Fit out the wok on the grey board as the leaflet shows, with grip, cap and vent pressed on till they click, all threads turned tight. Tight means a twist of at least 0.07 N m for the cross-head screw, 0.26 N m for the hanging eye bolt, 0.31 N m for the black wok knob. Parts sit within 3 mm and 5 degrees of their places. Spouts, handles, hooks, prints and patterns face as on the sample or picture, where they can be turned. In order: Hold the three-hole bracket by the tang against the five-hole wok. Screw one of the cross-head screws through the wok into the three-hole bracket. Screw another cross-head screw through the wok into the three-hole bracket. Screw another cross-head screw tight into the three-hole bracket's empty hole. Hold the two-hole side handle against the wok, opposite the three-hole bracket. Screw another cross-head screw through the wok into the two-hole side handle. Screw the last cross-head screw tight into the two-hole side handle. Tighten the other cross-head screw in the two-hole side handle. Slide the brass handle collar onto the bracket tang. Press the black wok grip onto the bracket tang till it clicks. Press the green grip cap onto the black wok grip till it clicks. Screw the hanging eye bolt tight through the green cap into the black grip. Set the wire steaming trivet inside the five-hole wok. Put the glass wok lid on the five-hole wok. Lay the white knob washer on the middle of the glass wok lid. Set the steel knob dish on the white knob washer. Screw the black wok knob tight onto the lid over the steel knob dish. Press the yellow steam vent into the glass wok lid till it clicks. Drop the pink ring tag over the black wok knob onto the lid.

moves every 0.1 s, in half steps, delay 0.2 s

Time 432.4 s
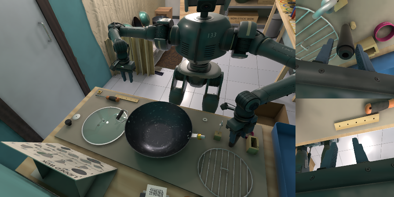C544 R456647437500600500408500539034e438597510 L581669342505599487593500536049e650602371

L500530500
L500522502
L500512500
hold
hold
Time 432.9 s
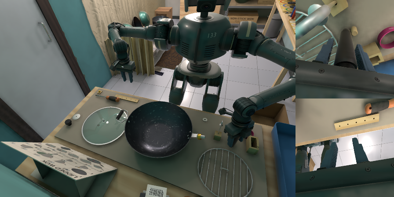C544 R456647437500600500408500539034e438597510 L581676342505599487593500536049e649605371

hold
L500500500500500500460
L500500500500500500460
L500500500500500500460
L500500500500500500462
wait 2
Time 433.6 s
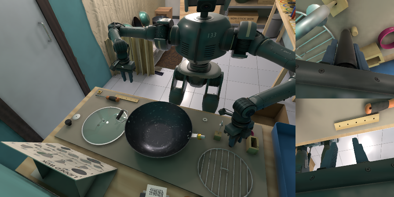C544 R456647437500600500408500539034e438597510 L581676342505599487593500536032e649605371

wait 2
R493502475498500496500 L500488500
R486504448495500491500 L500476500
R477506421494500485500 L500462500
R473506402492500481500 L498454500502498502500
R469508388490500479500 L490456497506492515500
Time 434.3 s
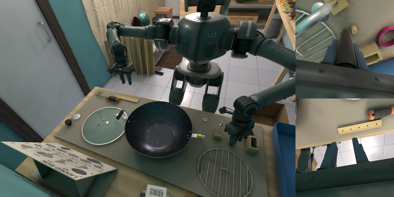C544 R454648430504600498408505539034e437595506 L582673342505599487593500536031e649604371

R467508383490500479500e499472403 L482468496513484528500
R468506381490500479500e505478402 L477478493518476536500
R469508386488502480500e509492402 L473488493521474541500
R477522401490502483500 L472492495525474541500
R489532420493500487500 L472490495528474539500
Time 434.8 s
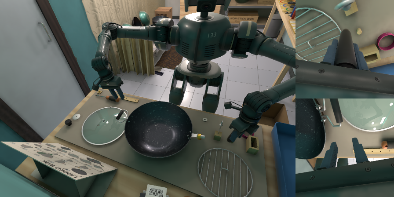C544 R446650400524597491411525538034e436587482 L578664341485599497586514549031e653603373

R499536454495500493500 L472490495530474538500
R506530481 L474488495532476538500
R504518496 L474486495532478536500
R502506500500500500500 L475486493534480534500
L475486493538480535500
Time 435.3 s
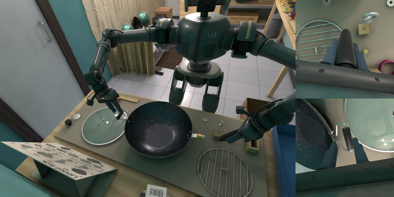C544 R444657386531594487414534537034e438591466 L570661339450585515564525572031e658608376

L474486495538482533500
L474484495541484531500
L477486493541486531500
L481496494539488529500e482528496
L485510494534490522500
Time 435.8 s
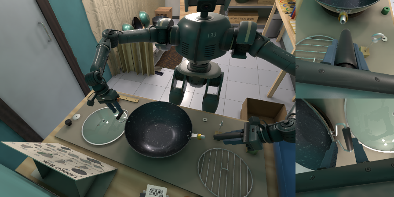C544 R444658386531594487414534537034e438591466 L564657337424558531545512589031e656615376

L490520497521494513500
L498526500
L502516500500500502500
hold
L500500500
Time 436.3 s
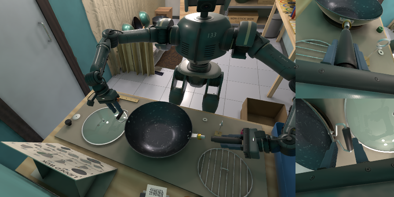C544 R444658386531594487414534537034e438591466 L562661336416540536539499592031e652621375

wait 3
R500506502
R499514506
R501522506
R502524504
R504524502
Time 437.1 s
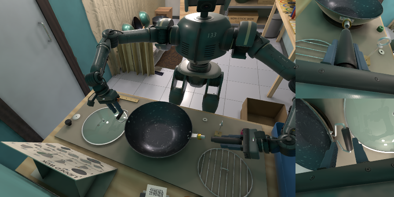C544 R444659386531594487414534537034e438592467 L562661336416540536539500592031e652622375

R506524499
R506520497
R506514499
R502506498
hold
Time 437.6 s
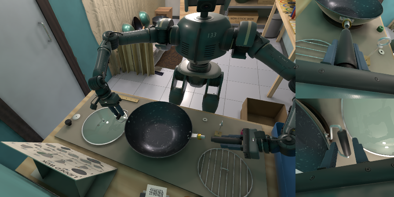C544 R445665387531594487414534537034e438594466 L562661336416540536539500592031e652622375

hold
hold
R500500500500500500496
hold
R500500500500500500496
R500500500500500500496
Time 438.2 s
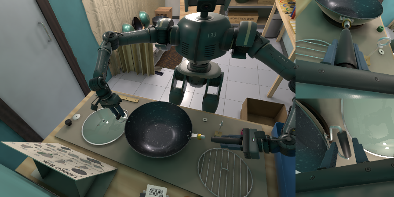C544 R446666387531594487414534537032e438595466 L562661336416540536539500592031e652622375

R500500500500500500496
R500500500500500500496
R500500500500500500496
R500500500500500500496
R500500500500500500496
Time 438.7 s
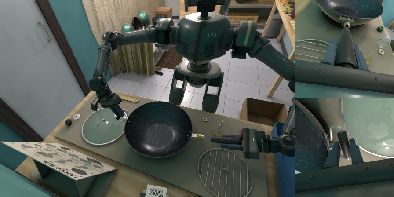C544 R446666387531594487414534537022e438595466 L562661336416540536539500592031e652622375

R502500500500500500496
hold
R502500500500500500496
R500500500500500500505
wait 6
L496498500
L492496501500502498500
L490494503
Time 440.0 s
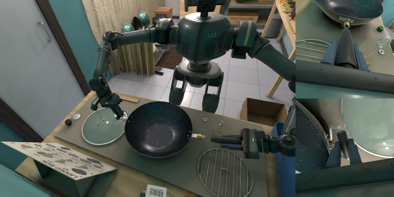C544 R446666387531594487414534537017e438595466 L562661336416540536539500592031e652622375

L489496505
L489498507
L489500505
L489502505
L489504505
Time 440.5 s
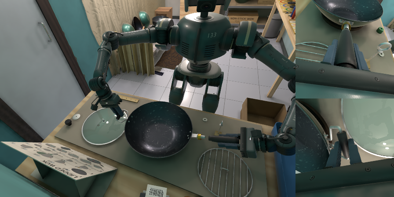C544 R446666387531594487414534537017e438595466 L559660337416541537540500592031e651622374

L489504505
L489504505
L489504505
L489502505
L492502503
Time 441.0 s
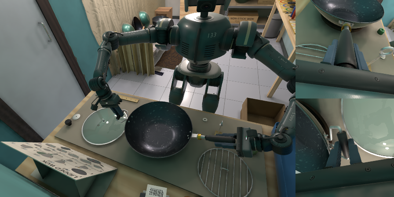C544 R446666387531594487414534537017e438595466 L556661338416541537540499592031e650622374

L494502503
hold
hold
hold
L498500500
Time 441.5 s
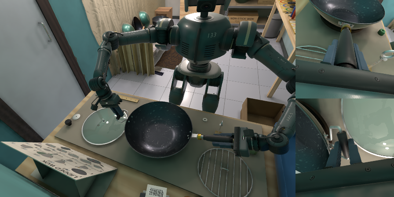C544 R446666387531594487414534537017e438595466 L554662339416541537540499592031e649623374

L494502501
L489502505
L487504507498498500500
L485504506
L487504505
L487504505
